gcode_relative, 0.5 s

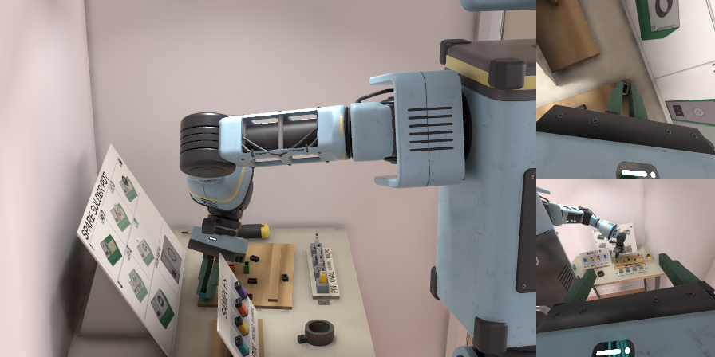R 278 -126 351, 20 97 -10, 98 -19 7, 110. L 285 552 27, -34 31 -89, 68 74 -1, 12. Base. Camera -1276 701 955, 90 -16 -40, -17 -99 1

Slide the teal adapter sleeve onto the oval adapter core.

T2 G91 G1 X0.0 Y-2.0 Z9.9 A0.0 B0.0 C0.5 S0.0
